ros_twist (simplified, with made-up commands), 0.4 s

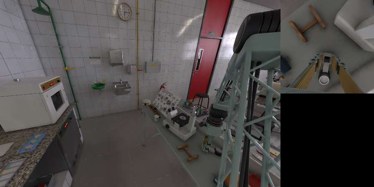R 421 -500 32, 0 0 -100, 73 -69 1, 37. Base. Camera 68 180 713, 88 -30 -37, -32 -95 0

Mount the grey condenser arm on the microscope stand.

twist: {linear: {x: 0.001, y: 0.074, z: 0.080}, angular: {x: 0.08, y: 0.04, z: 0.39}}
gripper: {position: 0.022}
cmd_vel: {linear: {x: 0.000, y: 0.000}, angular: {z: 0.000}}
